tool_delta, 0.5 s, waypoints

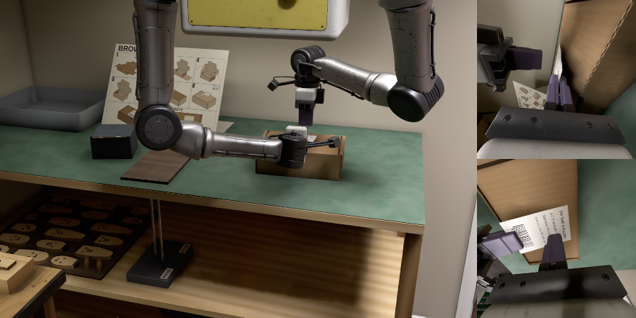R 186 498 1463, 0 100 0, 23 0 97, 0. L 161 528 1385, 22 21 95, -5 98 -20, 0. Base. Camera 1468, 0 39 92, 100 1 0

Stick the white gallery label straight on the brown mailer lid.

R505502541500500500501 L500509502500500500499 B500500499
